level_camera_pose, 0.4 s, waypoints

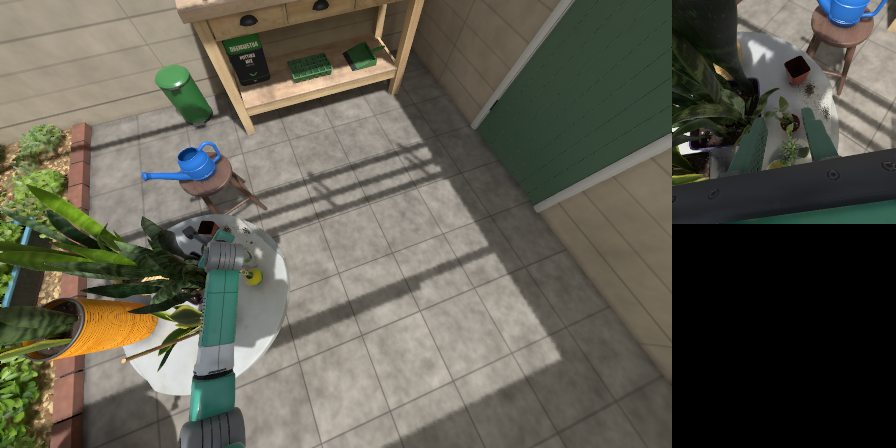R -393 686 193, -58 74 34, 39 -11 91, 39. Camera 1523, 0 93 36, 100 0 0
R402672298442574534539489591039

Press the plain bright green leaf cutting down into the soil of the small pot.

R402673297446576536548493587042
